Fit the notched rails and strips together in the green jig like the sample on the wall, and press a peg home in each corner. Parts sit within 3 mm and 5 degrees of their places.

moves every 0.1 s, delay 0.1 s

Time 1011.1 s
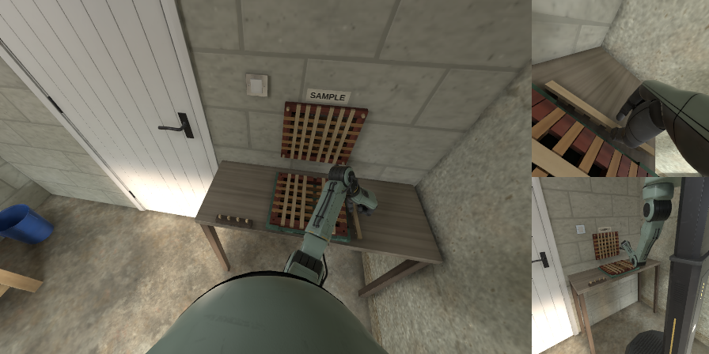C549 R595689369503600499599497489007t520537649i521575650m508552589r486549579e523652294 E501549

R500509500
R500507500
R499505500
hold
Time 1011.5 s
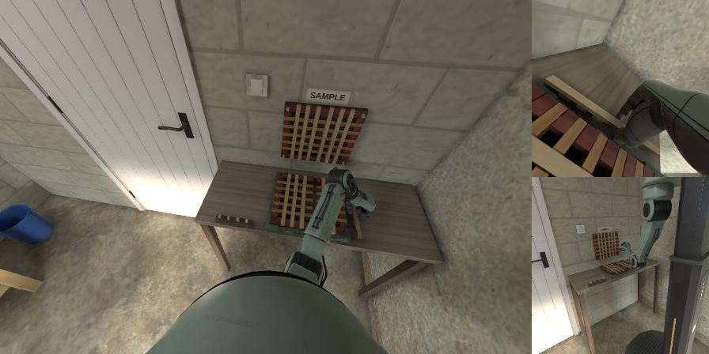C549 R595692369503600499599497489007t520537649i521575650m508552589r486549579e523652293 E501549

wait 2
Rt500504500i500498500
Rt500505500i500496500
Rt500505500
Rt500505500i500498500
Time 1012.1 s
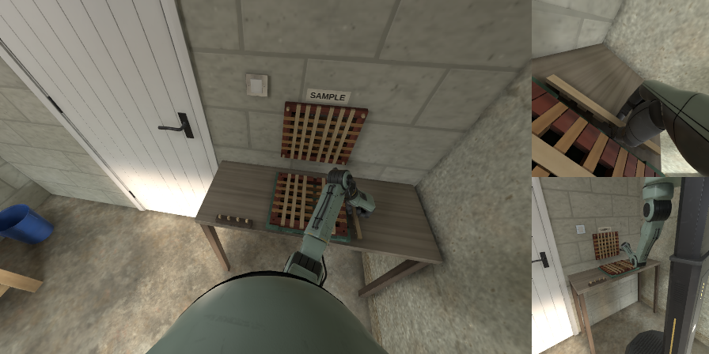C549 R595692369503600499599497489003t520541649i521574650m508552589r486549579e523652293 E501549

Rt500504499i500496499
Rt500509497i501492497m500500497r500500497
Rt501512495i502487496m500500496
Ri502488496r500500496
R500498499t501513496i502488496m500500496r500500497
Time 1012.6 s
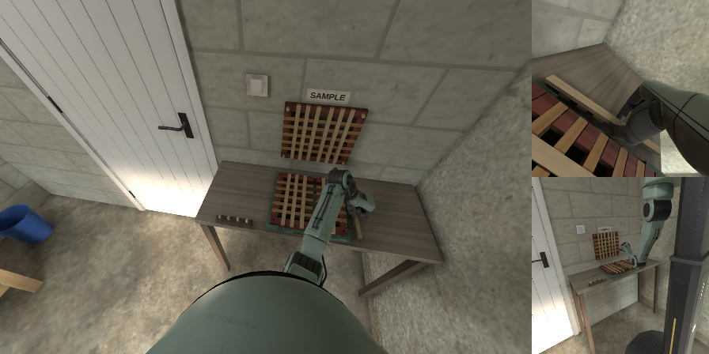C549 R595693369503600499599497489001t519542648i521572650m508553586r486549577e523652293 E501549

R500494499m500500496r500500497
R500489500r500501497
R500484501m500500496r500501497
R495478501500500499500
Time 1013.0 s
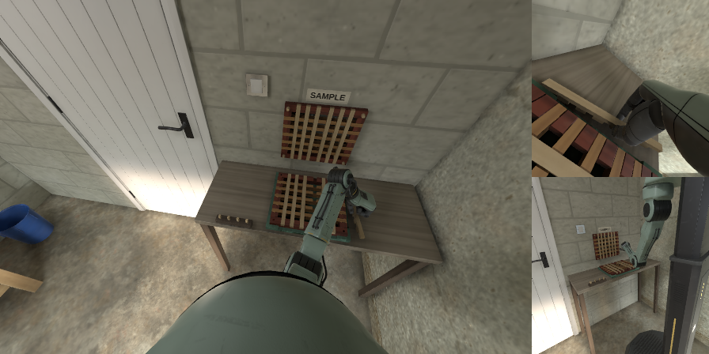C549 R595689369503600500599497489001t519542648i521572650m508553582r486550573e523652294 E501549

R487472502500501498500t502513496m500500496r500501497
R473474505500502496500
R456483508500503493500m500501497r500501497
R445492510500504490500
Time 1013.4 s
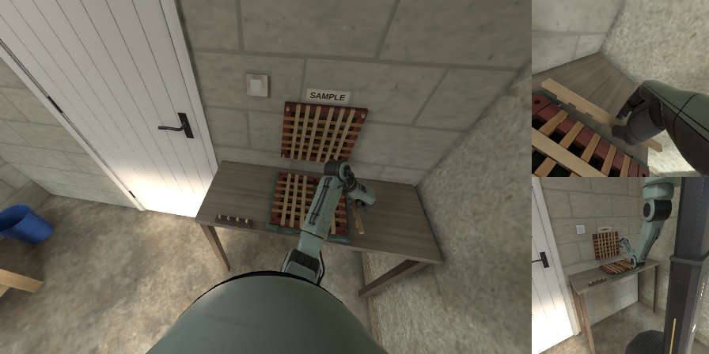C549 R586678370508600500599492487001t519542648i521572650m508553578r486551569e517652295 E501549

R441498511500504490500
R444501510499504491500
R450503508499504492500
R460503507500503493500
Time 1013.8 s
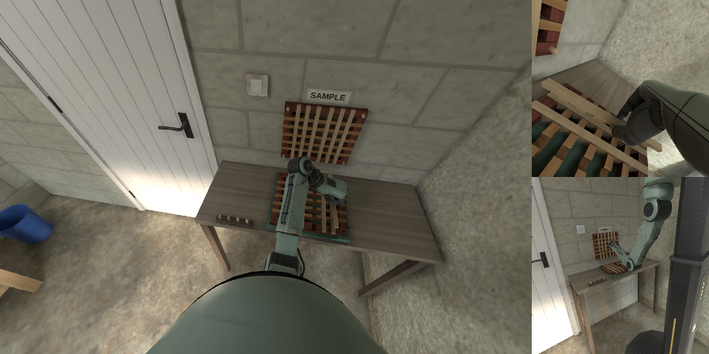C549 R563677374523597499596477481001t519542648i521572650m508554577r486551568e505654295 E501549

R472504506499502495500
R484506504499501498500
R493507502
R499506500
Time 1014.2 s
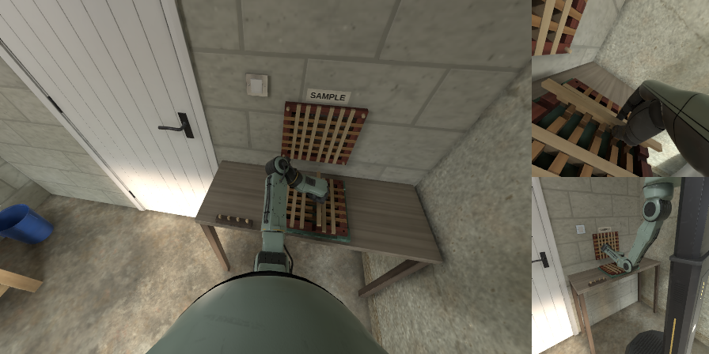C549 R553679376529596498593471479001t519542648i521572650m508554577r486551568e501654296 E501549

R500505500
R500503500
hold
hold
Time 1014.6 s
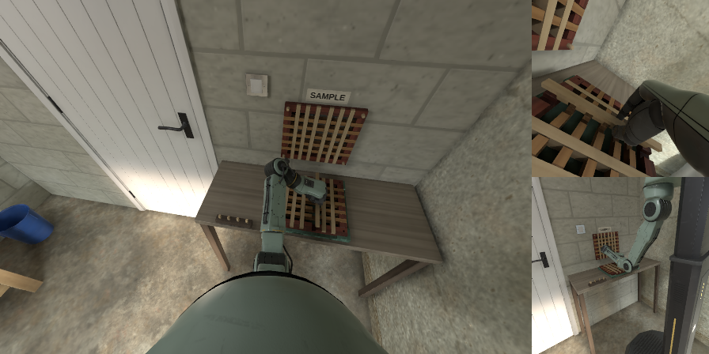C549 R552681376529596498594471479001t519542648i521572650m508554577r486551568e501654296 E501549

R500505499501501499500
R499510499501501498500
R499511500
R499510500
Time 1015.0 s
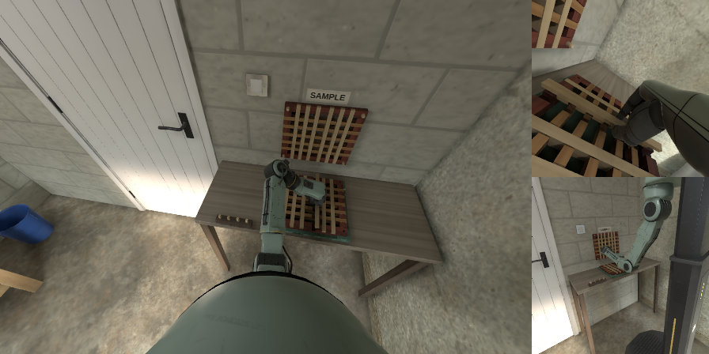C549 R552684376530595498593470478001t519542648i521572650m508554577r486551568e500655295 E501549

R500508500
R500505500
R498503500
R496502500t503513496m500500499r500501499
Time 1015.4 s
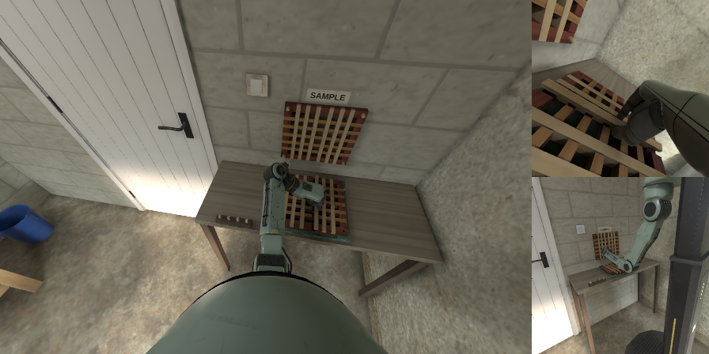C549 R552687376531595499593470478001t519542648i521572650m508554577r486551568e500655295 E501549

R496502501
R496502501
R497501501500500502500
R498501500501500504500
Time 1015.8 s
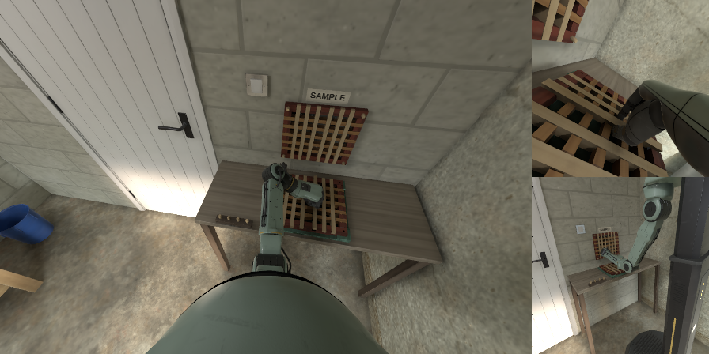C549 R550688377530595498593470478001t519543648i521572650m508554576r486552567e500655295 E501549

R500500500502500508500
R502501499502500511500
R504501499501500512500
R504502499501500511500
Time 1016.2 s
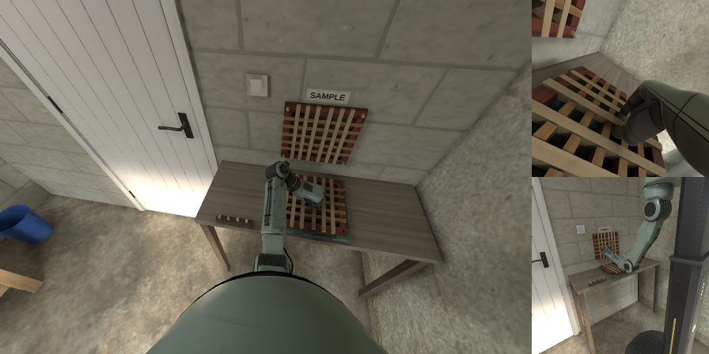C549 R550688377518598501596483478001t520543648i521573650m508554576r486552567e502655295 E501549

R503502500502500508500
R502502500502500506500
R502501500
R502500500
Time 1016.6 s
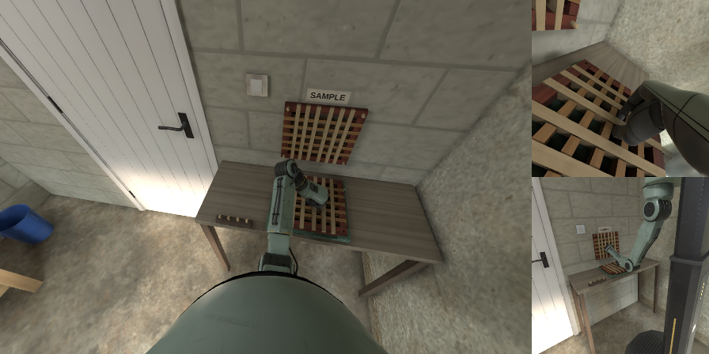C549 R551690377506600503597495478001t520543648i521573650m508554576r486552567e504654295 E501549

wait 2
Rt502509498i501491498
Rt501503499i501497499
R500501500t500500499i500501500
Rt500500499
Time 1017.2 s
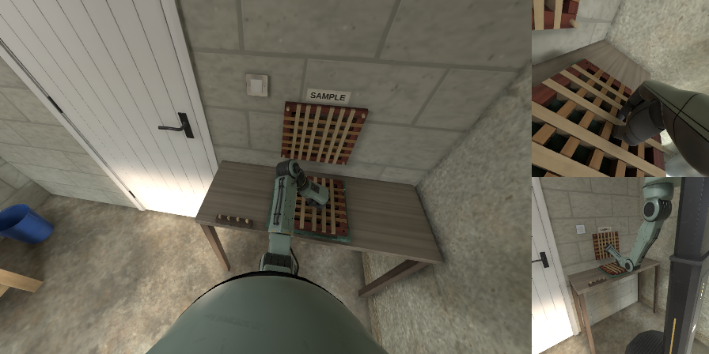C549 R551690377506600503597495478003t519541649i522573650m508554576r486552567e505654295 E501549

Rt500499500i499501500
Ri499501500
Ri500501500
R500497500
R500492500
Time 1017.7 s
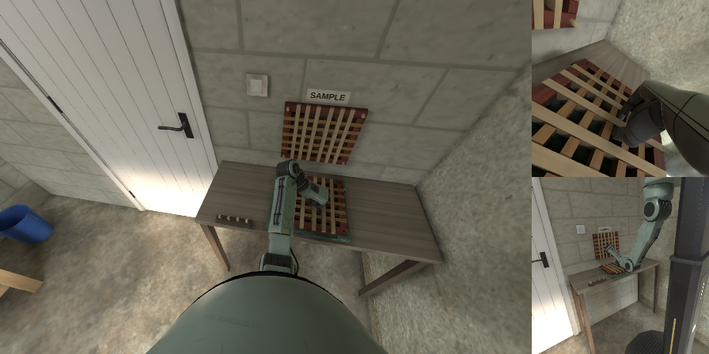C549 R551689377506600503597495478005t519540649i521575650m508554576r486552567e505654295 E501549

R500486500i500499500
R498481499499499500500i500498500
R490476497499493500500t500498500i500499500m500499503r500498504
R481473495500486500500m500499505r500497507
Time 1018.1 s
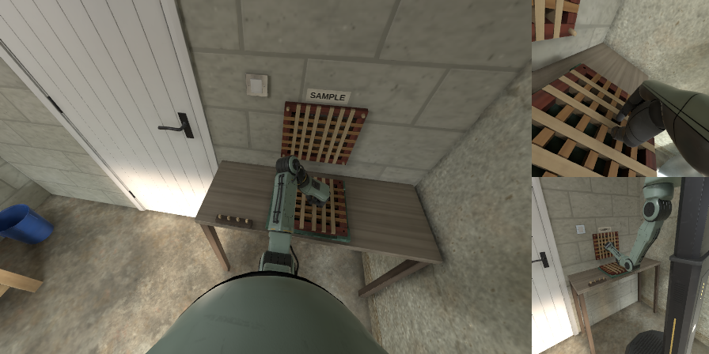C549 R549681376506600503598495482004t519540648i521574650m508554576r486552568e504654295 E501549

R472480492500478501500t500497500i499501500m500497507r500497509
R465489490499472501500m500500508r500498508
R462496489499470500500
R461500489499470500500m500500504r500500503
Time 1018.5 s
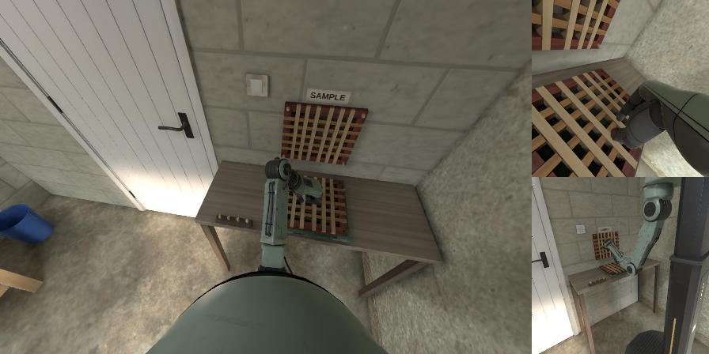C549 R535675372504600504598495521007t519537649i521575650m508552585r486548578e499660284 E501549

R461501489499470501500m500500503
R461500489499469501500m500500503
R462500489499469501500r500500501
R462501489499470501500m500501502
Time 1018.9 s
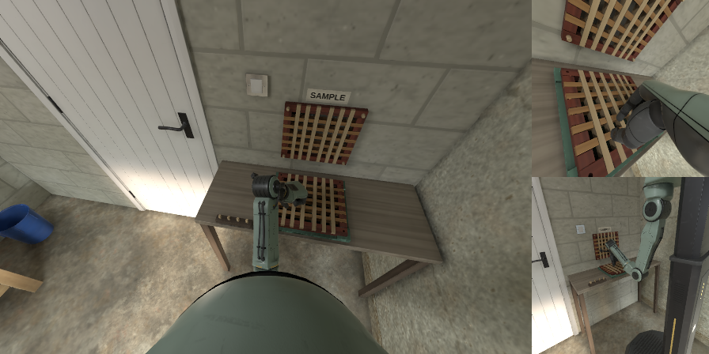C549 R518675367503600504578496563007t519537648i521575650m508552588r486548579e497665270 E501549

R461501490499470501500
R461501490499470501500
R461501490500470501500
R462501490500469501500
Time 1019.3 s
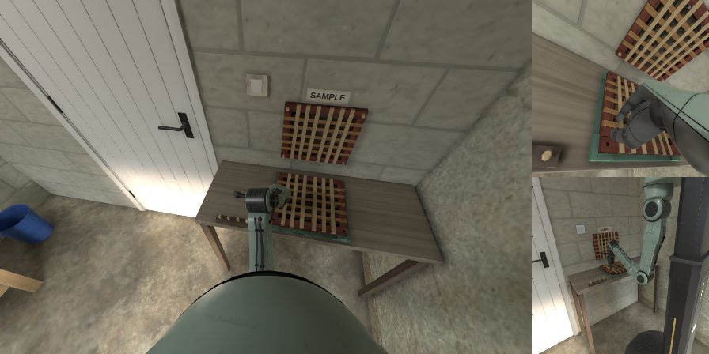C549 R501675363501600503542496591007t519537648i521575650m508553589r486548580e496667260 E501549

R462502489499469501500
R461504490499470501500
R463509490499472501500
R468513491499475501500
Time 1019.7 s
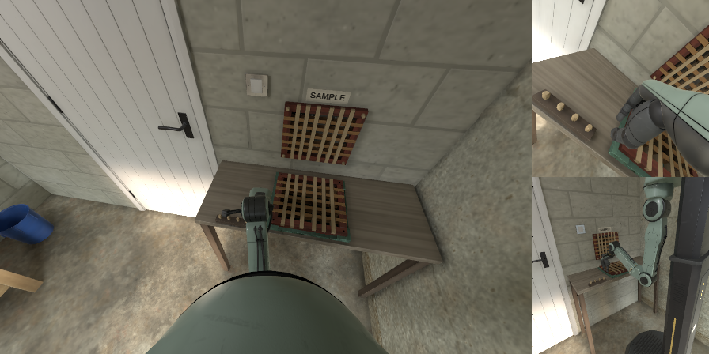C549 R484677358501600503498497600007t519537648i521575650m508553589r486548580e496667255 E501549

R476517494499481501500
R486518497500488501500
R494512498
hold
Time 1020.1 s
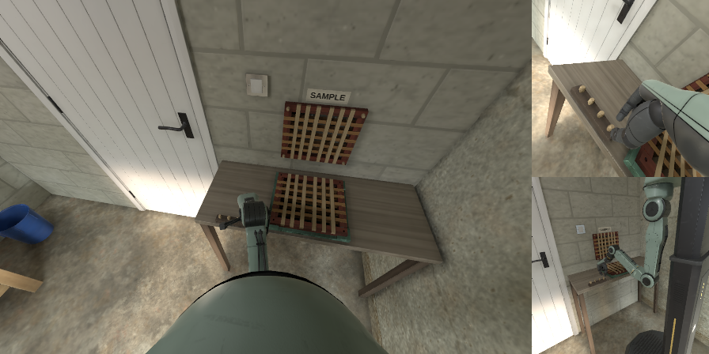C549 R477683356500600502478498598007t519537648i521575650m508553589r486548580e497667251 E501549

R499501500
hold
hold
hold
R500505500499499500500
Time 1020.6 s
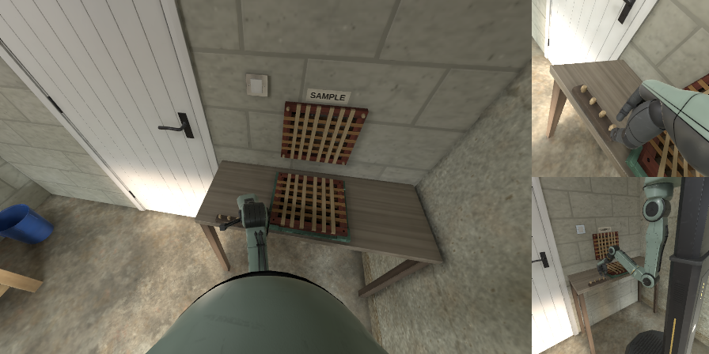C549 R477683356500600502479498598007t519537648i521575650m508553589r486548580e497667251 E501549

R500510500
R500511500
R500509500
R500506500
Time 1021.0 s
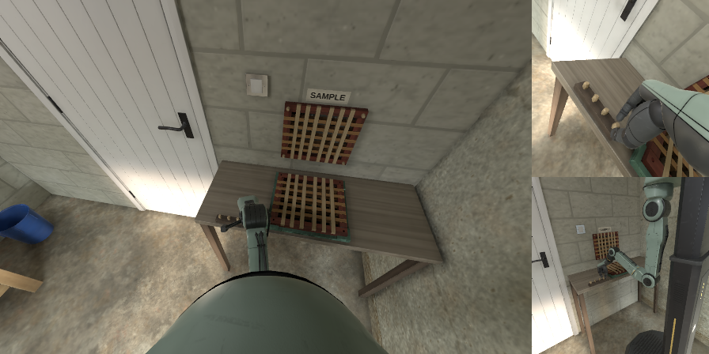C549 R477688356500600501478499597007t519537648i521575650m508553589r486548580e497667250 E501549

R500504500
R500503500
R500501500
hold
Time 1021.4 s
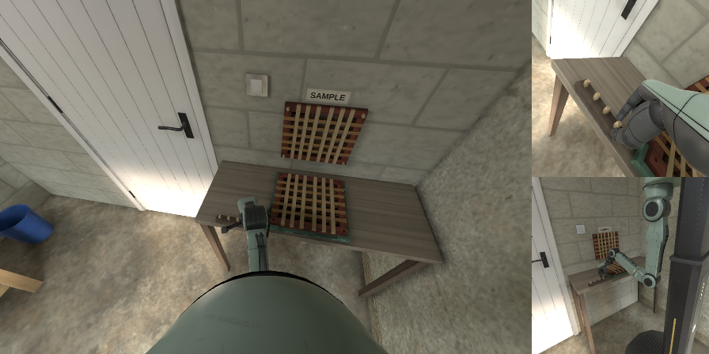C549 R477689356500600501478499597007t519537648i521575650m508553589r486548580e497668249 E501549

hold
Rt500501500i500499500
Rt500504500i500496500
hold
Rt500504500i500495500
Rt500504500i500495500
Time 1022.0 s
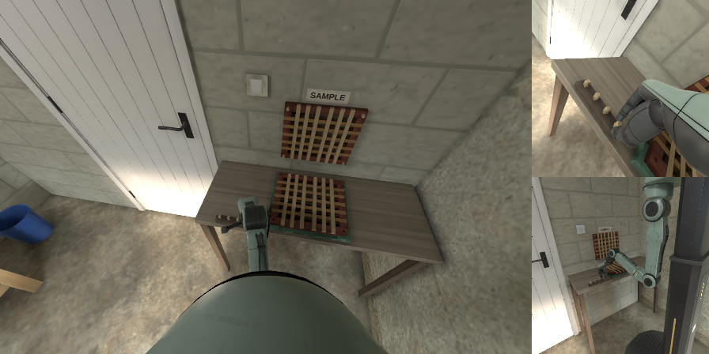C549 R477689356500600501478499597002t519541649i521571650m508553589r486548580e497668249 E501549

Rt500499500i500499500
Rt501504498i501496498m500500499r500500499
Rt501509497i501491497m500499496r500500496
Rt502514496i502488496
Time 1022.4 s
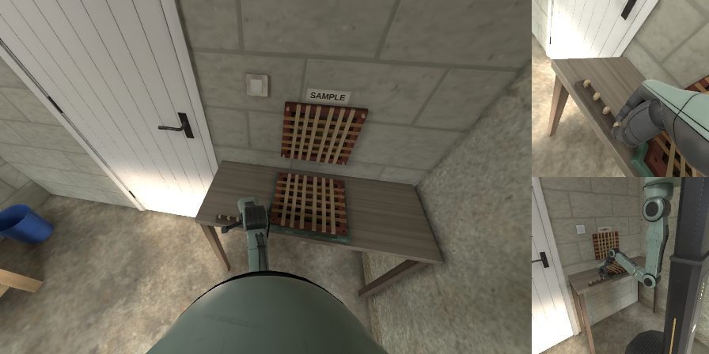C549 R477689356500600501478499597001t519541648i522569650m508553588r486548579e497668249 E501549

R500496500m500500496r500500496
R500491500i502488496m500500496r500500497
R500486500m500500496r500500497
R502481501m500500496r500501497
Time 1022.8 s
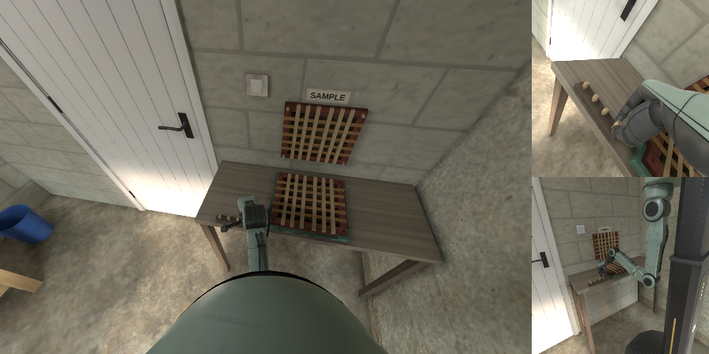C549 R477685356500600502478498597000t519542648i522569650m508552583r486548574e497667251 E501549

R509474504499501500500m500500496r500501497
R519471509499502500500
R534478517500504500500m500500496r500501497
R546488522500505500500
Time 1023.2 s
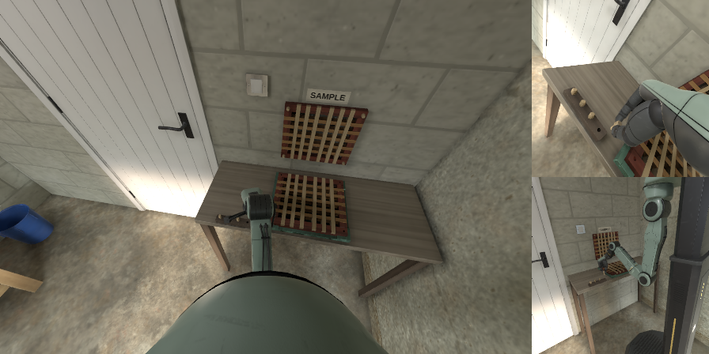C549 R485675360499600502481498598000t519542648i522569650m508553579r486550571e497667260 E501549

R552495524500505500500
R553498525500505500500m500501498r500501498
R553500525500506499500
R552500525500506499500
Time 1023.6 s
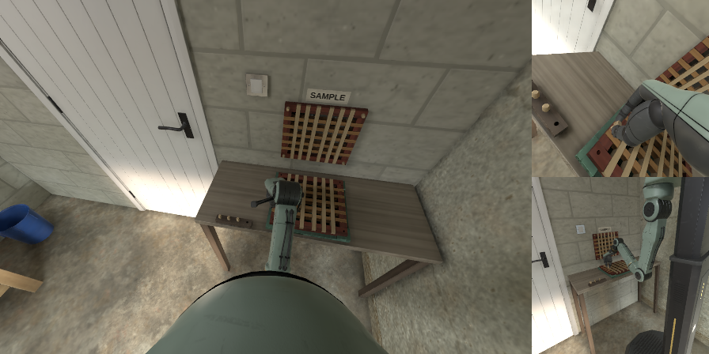C549 R508673371499600501489499599000t519542648i522569650m508554576r486551568e503664271 E501549

R552500525500505499500
R552500524501505499500
R553500524501506499500
R553500525500506499500
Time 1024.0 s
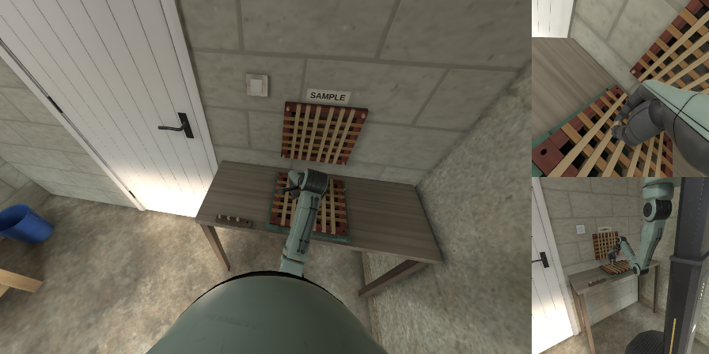C549 R532673382499600501497499600000t519542648i522569650m508554575r486551568e511660282 E501549

R552499525501506499500
R551500525501506499500
R552500525501506499500
R552499525501506499500
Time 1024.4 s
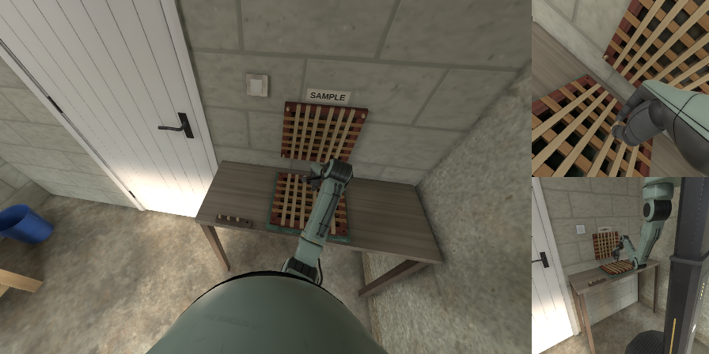C549 R555673393499600501505499600000t519542648i522569650m508554575r486551568e522652293 E501549

R553500525501506499500
R552501525501505499500
R548504524501505499500
R543507521501505498500
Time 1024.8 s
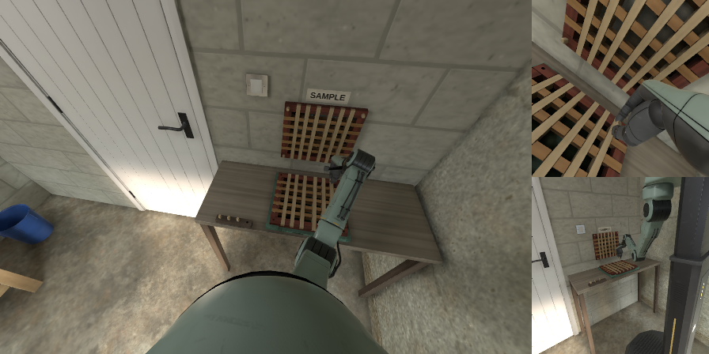C549 R577674404498600501513500599000t519542648i522569650m508554575r486551568e534641303 E501549

R532510516501504498500
R520512510
R508511505501501499500
R501508502
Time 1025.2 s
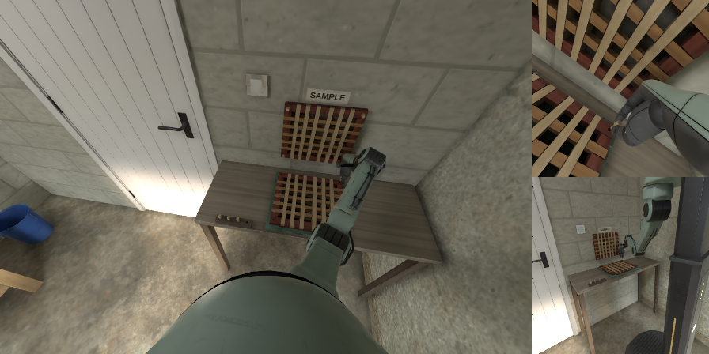C549 R588679409499600501517499599000t519542648i522569650m508554575r486551568e540635307 E501549

hold
hold
hold
hold
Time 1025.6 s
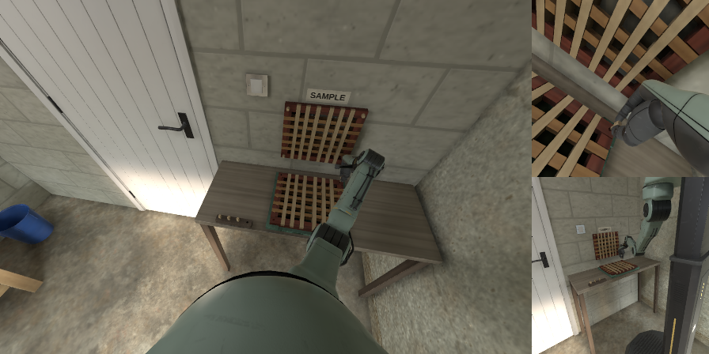C549 R588680409500600501517499599000t519542648i522569650m508554575r486551568e540635307 E501549

R500503499502500499500
R499504499503501499500
R499505499
R500505500501500500500
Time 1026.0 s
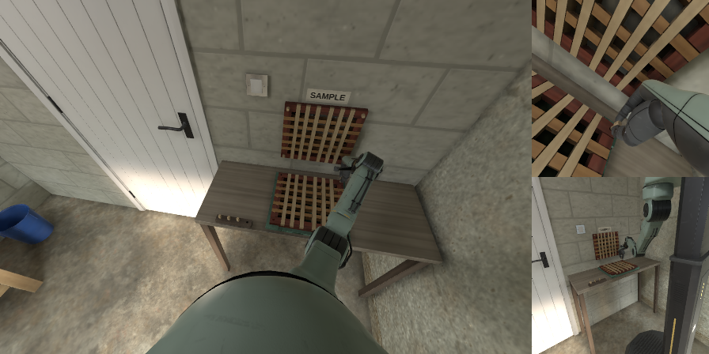C549 R588681409501600504518496598000t519542648i522569650m508554575r486551568e539637306 E501549

R500507500
R500507500
R500507500
R500508500
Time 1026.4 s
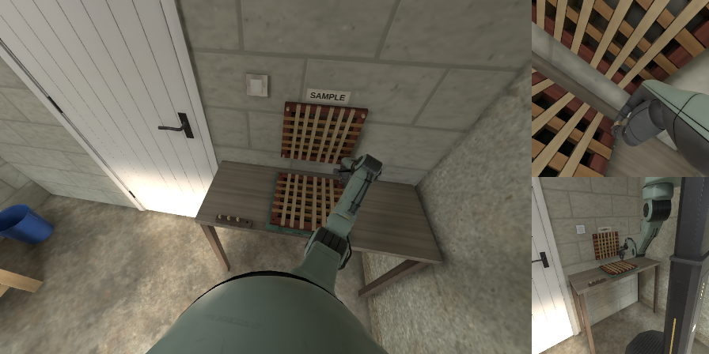C549 R588683409501600505518495598000t519543648i522569650m508554575r486551568e539637305 E501549

R500507500
hold
hold
hold
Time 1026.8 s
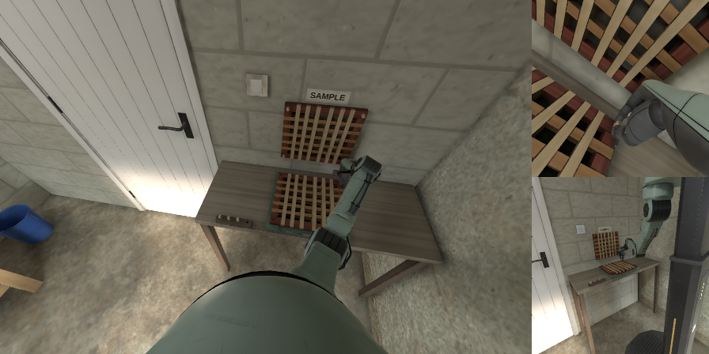C549 R588685409501600505518495598000t519542648i522569650m508554575r486551568e538637305 E501549

Rt501506498i501494498
Rt501500500i500499500
Rt500499500i500501500
hold
Rt500499500i500501500
Ri500501500
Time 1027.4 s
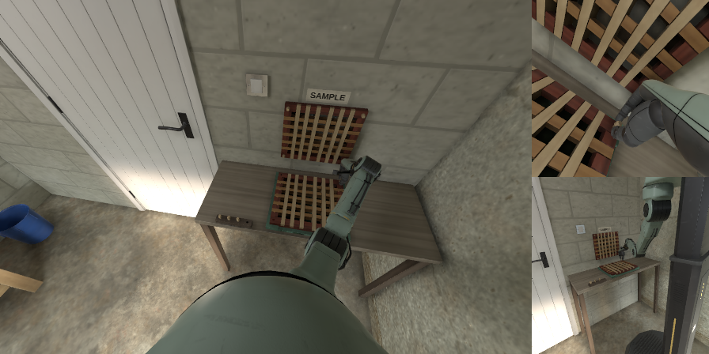C549 R588685409501600505518495598002t519540648i522571650m508554575r486551568e538638305 E501549

Rt500497500i499503500
hold
Rt500498500m500500501r500500501
Ri500502500m500499506r500498506
R500498499501500501500m500497507r500499506
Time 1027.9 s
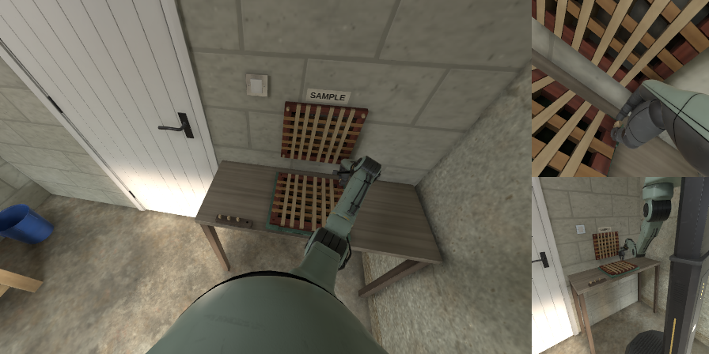C549 R588685409501600504518495598007t519538648i521573650m508554576r486551568e538638305 E501549

R500493499503500503500m500499508r500499506
R501488499505500504500r500499506
R501485499505500505500m500500503r500499506
R499488493505500505500m499500503
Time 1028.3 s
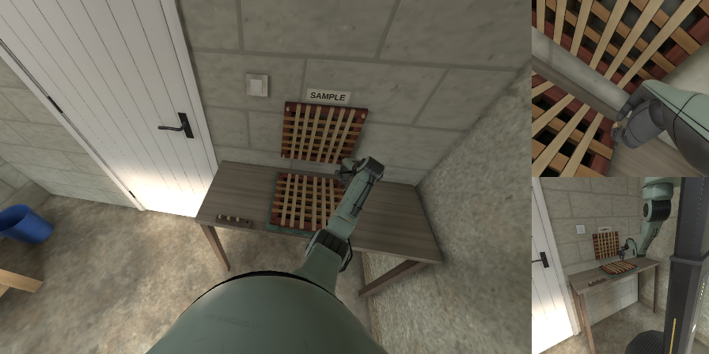C549 R588682409496599510518491598007t519538648i521575650m509552584r486549576e540638303 E501549

R498494483505500505500
R498503481504500504500m500500503
R499507490m500500503
R500510498m500501502
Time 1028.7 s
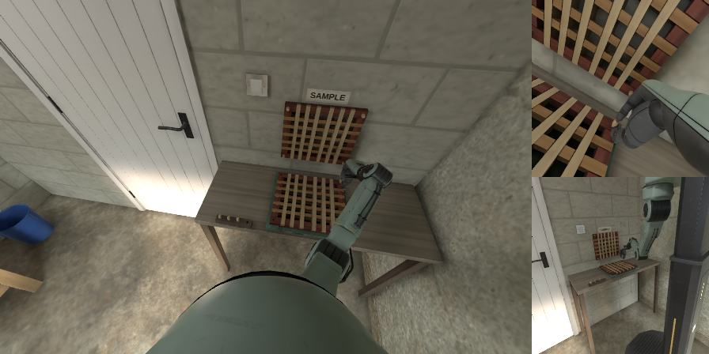C549 R587680403490598516519486597006t519538648i521575650m508551588r486549579e539643297 E501549

R500510501
R499513500i499502500m500501501
R499515499i499503501
R499517498
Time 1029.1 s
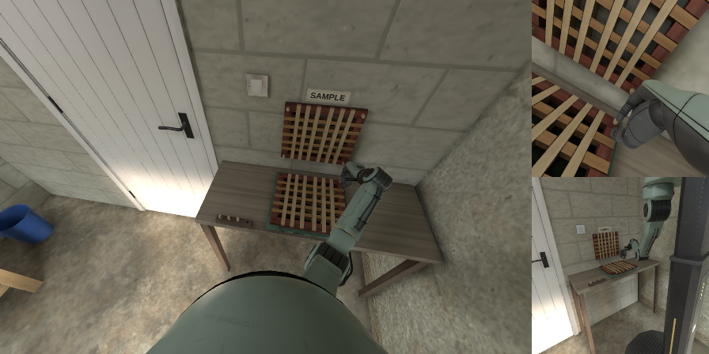C549 R587682404490598517519485597006t519538648i521573649m508552589r486549579e539644297 E501549

R500515499i499503501
Ri499504501
R499515499i499505501
R500515499
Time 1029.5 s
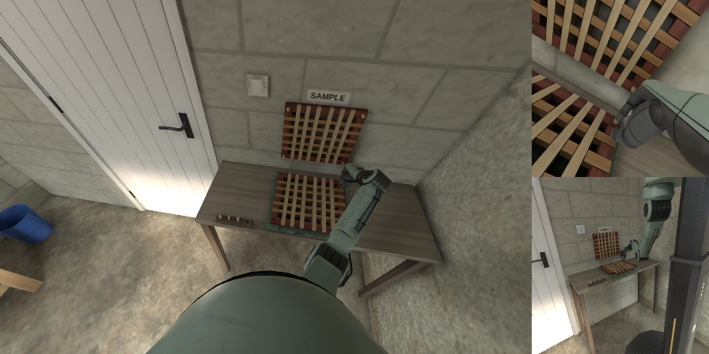C549 R588683404491598518519484597006t519538648i521573649m508553590r486549579e539644297 E501549

Ri499505502
Ri498506502
R500510498
R500503499i498507502
R493493497
